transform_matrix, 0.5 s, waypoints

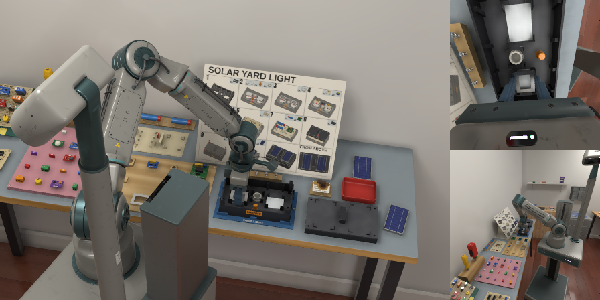R -96 -425 24, 0 1 -100, -31 95 0, 39. Base. Camera -643 791 1453, 32 -65 -69, -88 -47 3
matrix: -0.950 -0.313 0.005 -0.096 -0.313 0.950 0.005 -0.425 -0.006 0.004 -1.000 0.024; gripper: 0.039
base: 0.000 0.000 0.000

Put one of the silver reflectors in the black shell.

matrix: -0.952 -0.305 0.004 -0.096 -0.305 0.952 0.004 -0.424 -0.005 0.003 -1.000 0.023; gripper: 0.054
